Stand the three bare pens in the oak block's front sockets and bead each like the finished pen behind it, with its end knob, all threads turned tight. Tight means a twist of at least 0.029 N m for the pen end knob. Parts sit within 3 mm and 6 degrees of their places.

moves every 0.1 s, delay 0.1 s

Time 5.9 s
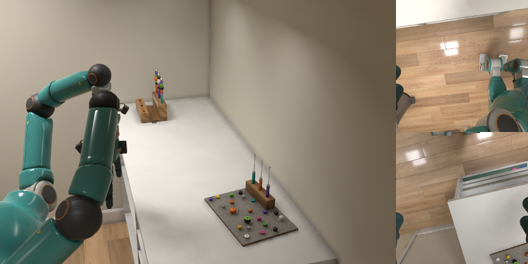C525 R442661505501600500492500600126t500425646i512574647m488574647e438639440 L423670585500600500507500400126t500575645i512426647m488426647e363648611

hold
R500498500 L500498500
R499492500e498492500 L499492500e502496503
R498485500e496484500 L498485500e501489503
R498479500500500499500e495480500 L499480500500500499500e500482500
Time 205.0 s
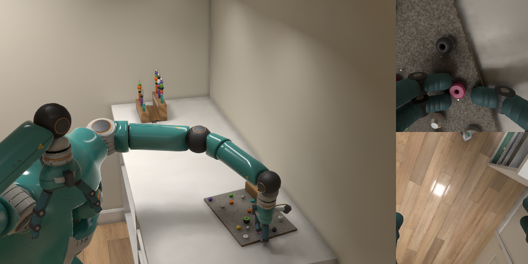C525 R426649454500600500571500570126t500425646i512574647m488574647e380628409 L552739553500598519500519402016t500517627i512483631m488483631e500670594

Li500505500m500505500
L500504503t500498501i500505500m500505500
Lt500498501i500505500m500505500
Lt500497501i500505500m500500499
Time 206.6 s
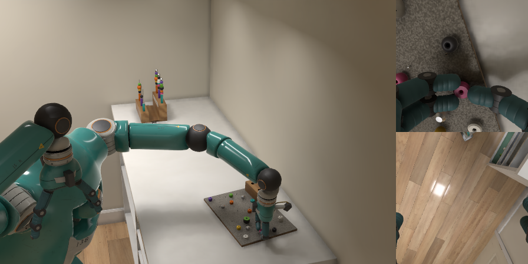C525 R426649454500600500571500570126t500425646i512574647m488574647e380628409 L552736554500598520500520402007t500514629i512490630m488490631e500669595

L493470515500496499500
L487473529499491499500
L482481541498487498500
L478490547498484498500e485486557
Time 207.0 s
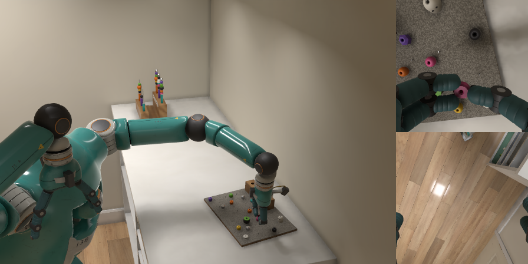C525 R426649454500600500571500570126t500425646i512574647m488574647e380628409 L549724560500598519506519402007t500514629i512490630m488490631e499662604

L477494551498483498500
L478494550498484498500
L477495550498484498500
L477494550498484498500
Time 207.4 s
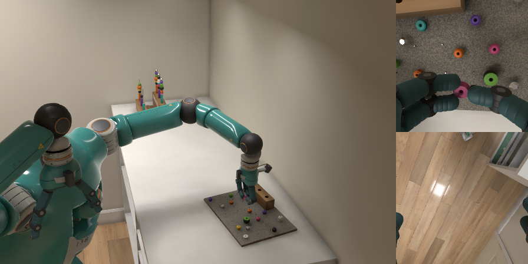C525 R426649454500600500571500570126t500425646i512574647m488574647e380628409 L539721581500599516530515406007t500514629i512490630m488490631e490657628

L477494550498484499500
L478494549498484499500
L477495549498483499500
L477495550498483499500
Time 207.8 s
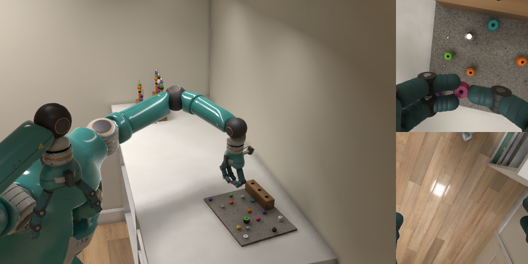C525 R426649454500600500571500570126t500425646i512574647m488574647e380628409 L529718603499599512553510416007t500514629i512490630m488490631e476652648

L477494550498484499500
L477494550499485499500
L479495546499485500500
L482496540498486500500
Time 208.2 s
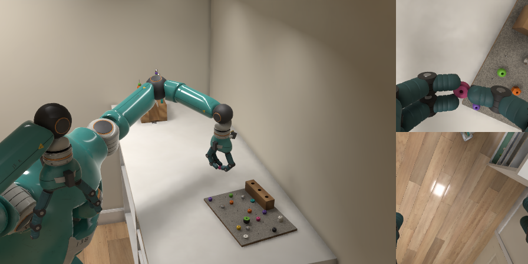C525 R426649454500600500571500570126t500425646i512574647m488574647e380628409 L518716625499600509572507431007t500514629i512490630m488490631e457647661

L486497531499490500500
L490497521500494500500
L495499510500497500500
L499500503
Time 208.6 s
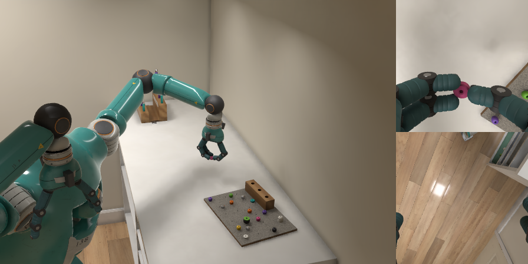C525 R426649454500600500571500570126t500425646i512574647m488574647e380628409 L512714638498600506582505444007t500514629i512490630m488490631e446643665

L500500500
hold
Lt500497498i500502499m500502499
B498503500
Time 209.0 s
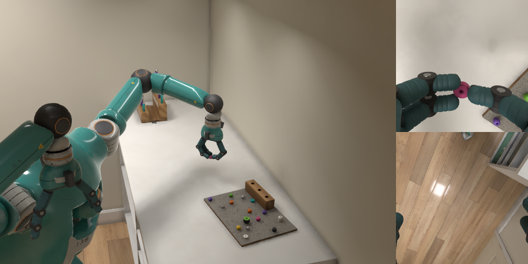C525 R426649454500600500571500570126t500425646i512574647m488574647e380628409 L511714639498600506583505444007t500514629i512490630m488490631e445643665

B494507500
B489513500
B485518499
B482522499
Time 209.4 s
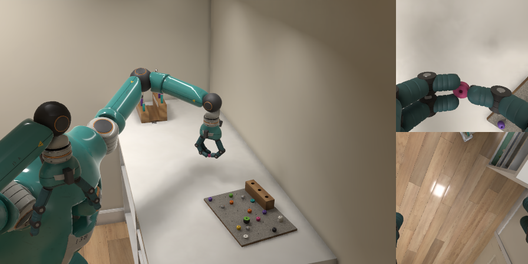C525 R425649458500600500571500570126t500425646i512574647m488574647e379628412 L509714643498600507583506444007t500514628i512490631m488490631e444643668

B479526499
B476529500
B473532499
B471534499
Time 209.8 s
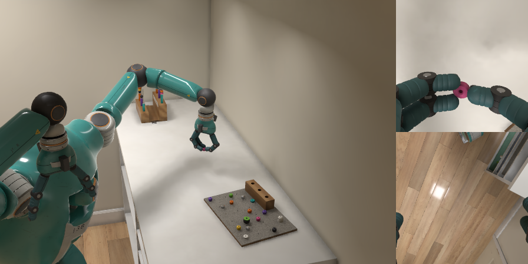C525 R419649472500600500571500570126t500425646i512574647m488574647e373628425 L504714657498600507583506444007t500514628i512490631m488490631e439643681

B470536499
B470536499
B470536499
B471535499
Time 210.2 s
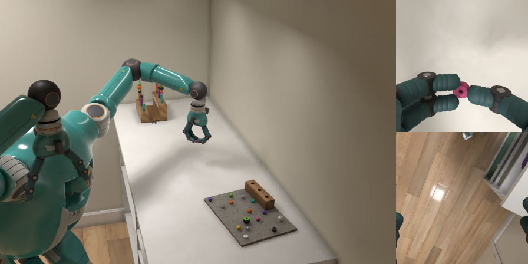C525 R410649492500600500571500570126t500425646i512574647m488574647e365628444 L496714676498600506583505444007t500514628i512490631m488490631e431643700

B472534499
B473532499
B476529500
B479526500
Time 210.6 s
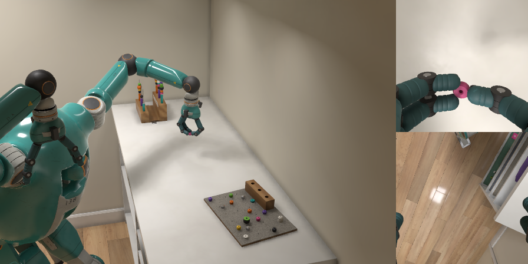C525 R403649509500600500572500570126t500425646i512574647m488574647e357628462 L489714694498600506582505444007t500514628i512490631m488490631e424643718

B482522499
B486517499
B490512500
B494507500
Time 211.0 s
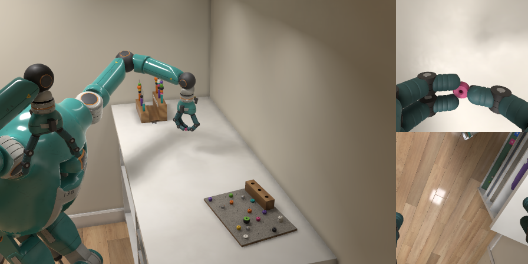C525 R398649520500600500572500570126t500425646i512574647m488574647e352628474 L485714704498600506582505444007t500514628i512490631m488490631e420643730

hold
hold
L495495508500495500500
L489491520499488500500
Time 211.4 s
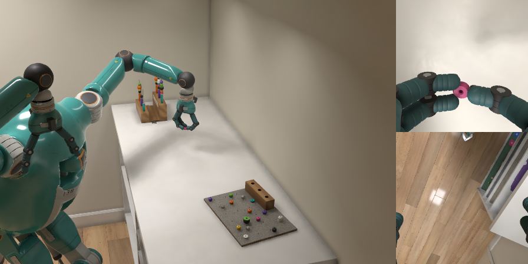C525 R398649521500600500572500570126t500425646i512574647m488574647e351628476 L485714705498600506583505444007t500514628i512490631m488490631e419643732

L483486532498482499500
L479482538497478499500
L476479542497475500500
L475479544497474501500
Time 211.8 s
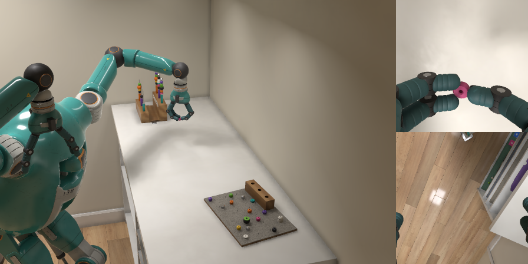C525 R398649521500600500572500570126t500425646i512574647m488574647e351628476 L477707720498600502595503470007t500514628i512490631m488490631e408639734

L475479545497474501500e471495502
L475479545498474501500e474497501
L476479544498474501500
L475479545498474502500
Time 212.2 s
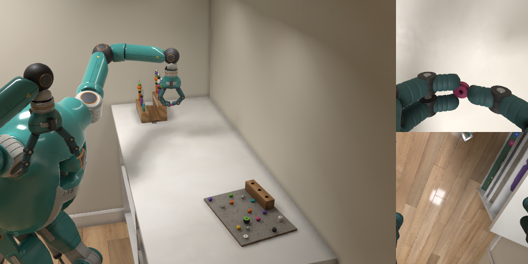C525 R398649521500600500572500570126t500425646i512574647m488574647e351628476 L466698739497600497599504510007t500514628i512490631m488490631e394636734

L475479544497474502500
L475480544498474502500
L473484545498473503500e496499499
L470491544498472503500e498501500
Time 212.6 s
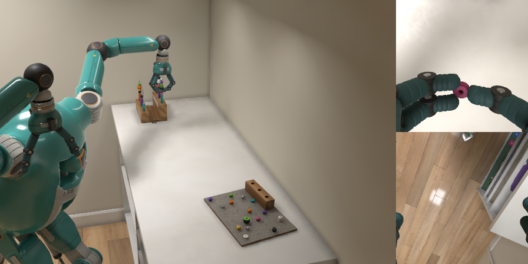C525 R398649521500600500572500570126t500425646i512574647m488574647e351628476 L454689759496600492587508548007t500514628i512490631m488490631e389634733

L466500542498472504500e498502501
L464507540498473504500
L466512534498476504500
L469514529499478504500
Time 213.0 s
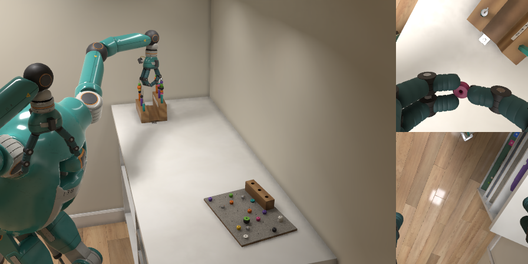C525 R398649521500600500572500570126t500425646i512574647m488574647e351628476 L439690777495599486560514579007t500514628i512490631m488490631e388635734

L476512521499484503500
L484509514500489502500
L492504507500495501500
hold
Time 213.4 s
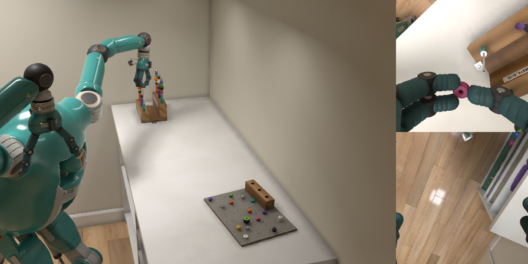C525 R398649521500600500572500570126t500425646i512574647m488574647e351628476 L430694785495598483540518590007t500514628i512490631m488490631e389637735

hold
hold
L500501507500500500500
L499502513500500499500
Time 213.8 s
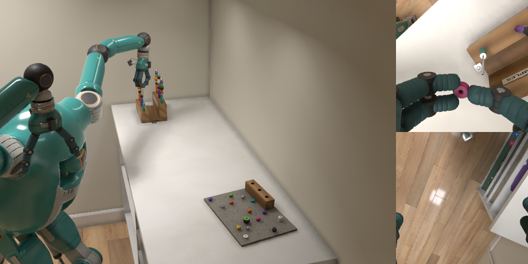C525 R398649521500600500572500570126t500425646i512574647m488574647e351628476 L430694786495598483540518590007t500514628i512490631m488490631e389637735

L500504513
L500505510499499499500
L500506505
L500506502
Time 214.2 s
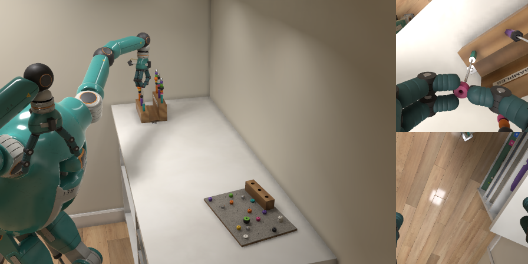C525 R398649521500600500572500570126t500425646i512574647m488574647e351628476 L429696791496598482539518590007t500514628i512490631m488490631e395641736

L500506501
L500506500
L500506500
L500506500
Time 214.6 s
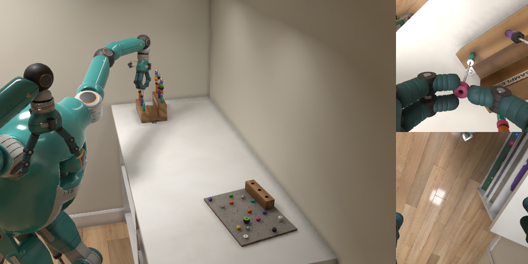C525 R398649521500600500572500570126t500425646i512574647m488574647e351628476 L429699791496598482539518590007t500514628i512490631m488490631e395642736

L500504500
hold
hold
L500507500
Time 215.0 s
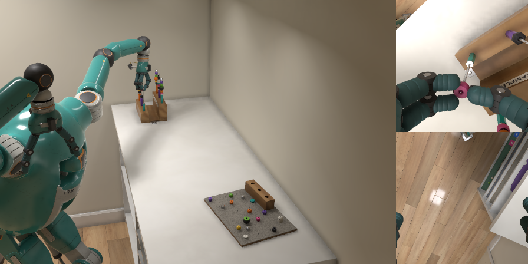C525 R398649521500600500572500570126t500425646i512574647m488574647e351628476 L429700791496598482539518590007t500514628i512490631m488490631e394642737

L500515500
L500521501
L500523501
L500524500
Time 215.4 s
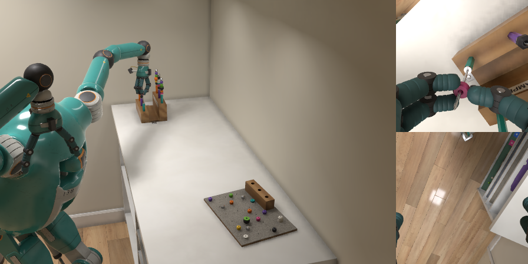C525 R398649521500600500572500570126t500425646i512574647m488574647e351628476 L429707791497598482539518590007t500514628i512490631m488490631e394644737

L500523500e495510502
L500519500501500500500
L500514500i500501500m500502500
L500507500
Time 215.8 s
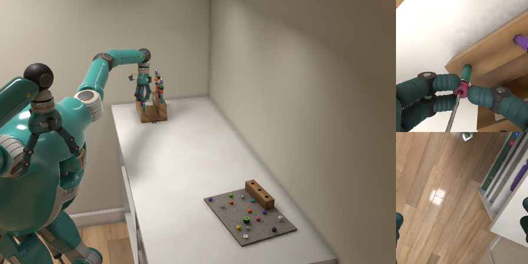C525 R398649521500600500572500570126t500425646i512574647m488574647e351628476 L429716791497598482540518590007t500514628i512490631m488490631e393648738

hold
Li500502499m500502499
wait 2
Lt500498499
Lt500499500i500501500m500501500
Lt500501500i500499500m500499500
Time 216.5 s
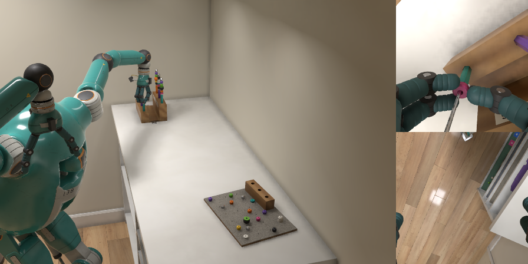C525 R398649521500600500572500570126t500425646i512574647m488574647e351628476 L429717791497598483540517590006t500513628i512490631m488490631e393648738

Lt500502500i500498500m500498500
Lt500504500i500496500m500496500
Lt500505500i500495500m500495500
Lt500503501i500494500m500494500
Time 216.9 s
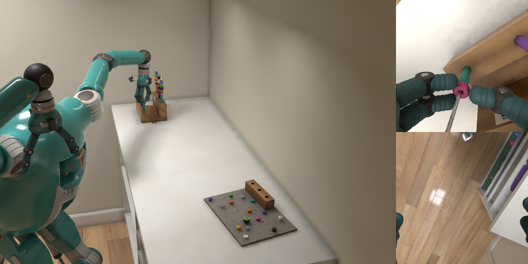C525 R398649521500600500572500570126t500425646i512574647m488574647e351628476 L429717791497598483540517590012t500516628i512487631m488487631e393648738

hold
hold
hold
hold
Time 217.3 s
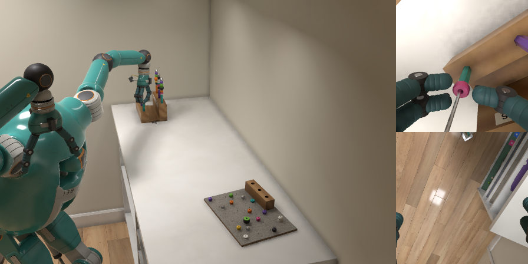C525 R398649521500600500572500570126t500425646i512574647m488574647e351628476 L429717791497598483540517590019t500519629i512482631m488482631e393648738

Lm500500499
L500499501
L500490500502500499500
L500478499504500499500
L499463499507500499500
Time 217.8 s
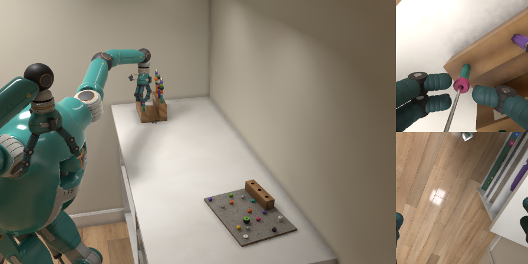C525 R398649521500600500572500570126t500425646i512574647m488574647e351628476 L429714791497599485540515591019t500519629i512482631m488482630e392647738

L500454498509500498500
L506453491509500498500
L516457483508501499500i500501499e487478489
L526468473e496485492
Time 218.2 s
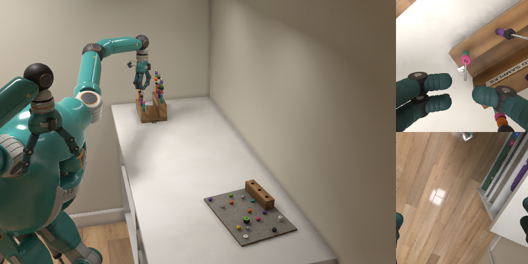C525 R398649521500600500572500570126t500425646i512574647m488574647e351628476 L431695789499600498540502592019t500519629i512482631m488482630e384636734

L534479466e503489494
L537486461e508490495
L536489459e509492496
L532494456500501500500e507494497
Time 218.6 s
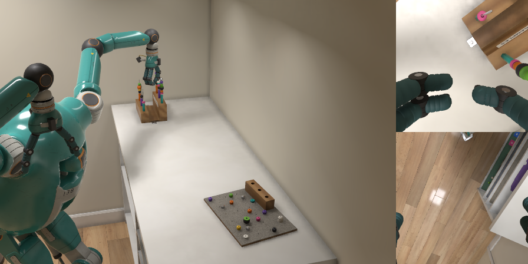C525 R398649521500600500572500570126t500425646i512574647m488574647e351628476 L446686774499600500541500591019t500519629i512483630m488482630e385630731

L529499454e505495497
L525505451e504496498
L521510450e503497498
L519512449e505498499
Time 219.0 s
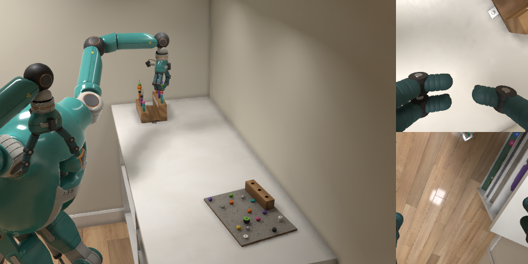C525 R398649521500600500572500570126t500425646i512574647m488574647e351628476 L458686753499600501541500591019t500518629i512483630m488482630e387627729

L519513450499501499500e509500500
L519514450e513501501
L518514450e517503501
L518513449e521504501
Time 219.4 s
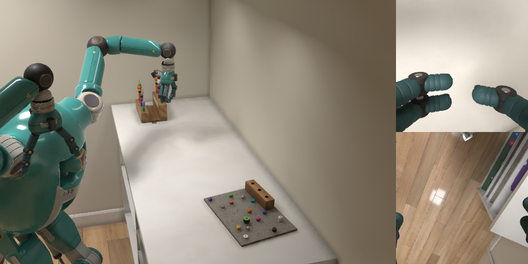C525 R398649521500600500572500570126t500425646i512574647m488574647e351628476 L466692730500600500542500591019t500518629i512483630m488482630e391627729

L518514449e525507502
L519514449500501500500
L519514449
L518514449
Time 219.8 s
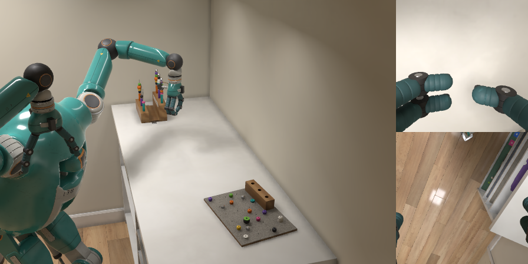C525 R398649521500600500572500570126t500425646i512574647m488574647e351628476 L475698708500600501543499590019t500518629i512483630m488482630e402630730

L518514449499500500500
L518514449
L518514450
L518514449
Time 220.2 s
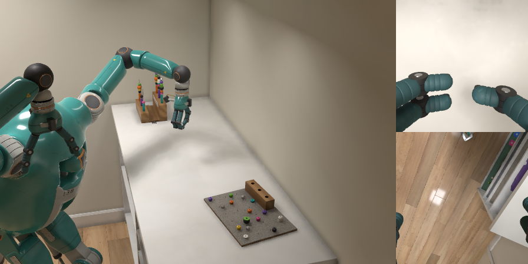C525 R398649521500600500572500570126t500425646i512574647m488574647e351628476 L482704685500600500543500590019t500518629i512483630m488482630e420639730

L518514449500501500500
L518514449e546533476
L518514449e544529471
L518513448
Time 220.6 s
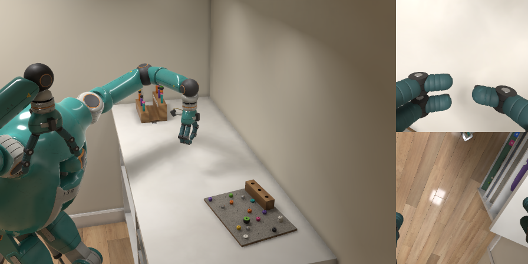C525 R398649521500600500572500570126t500425646i512574647m488574647e351628476 L491710663500600500544500590019t500518629i512483630m488482630e441655722

L518514449
L517515449499501500500
L517514449
L518514449
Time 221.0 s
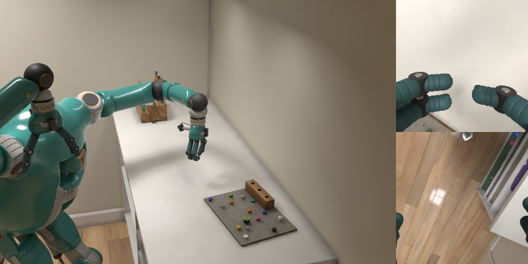C525 R398649521500600500572500570126t500425646i512574647m488574647e351628476 L499716640500600500545500589019t500518629i512483630m488482630e458667706

L518514449
L517514449500501500500
L517514450
L515519456
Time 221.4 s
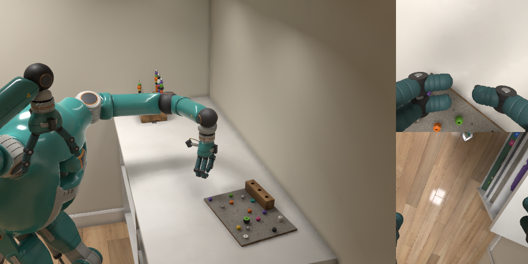C525 R398649521500600500572500570126t500425646i512574647m488574647e351628476 L507722618499600500546500589019t500518629i512483630m488482630e469673685

L512523464
L507524479
L503520492
L501513499
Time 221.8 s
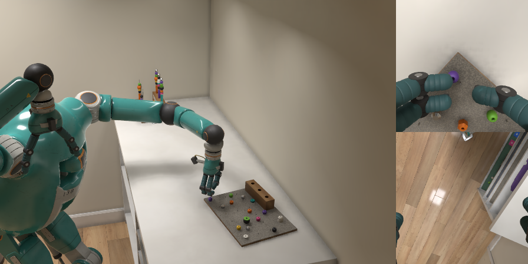C525 R398649521500600500572500570126t500425646i512574647m488574647e351628476 L511731605500600500546500589019t500518629i512483630m488482630e472678668

hold
hold
hold
hold
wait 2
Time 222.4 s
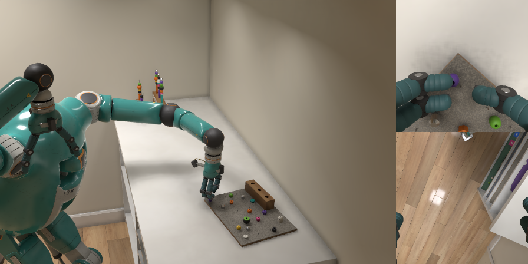C525 R398649521500600500572500570126t500425646i512574647m488574647e351628476 L512733605500600500546500589019t500518629i512483630m488482630e471679668

hold
L497504497
L495509494
L496513495
L499513498
L500509500
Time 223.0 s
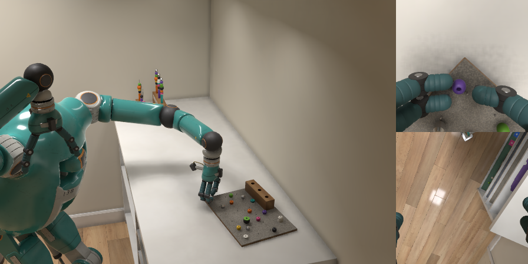C525 R398649521500600500572500570126t500425646i512574647m488574647e351628476 L510737603500600500546500589019t500518629i512483630m488482630e471681667

hold
hold
Lt500496500i500504500m500504500
Lt500495500i500505500m500505500
hold
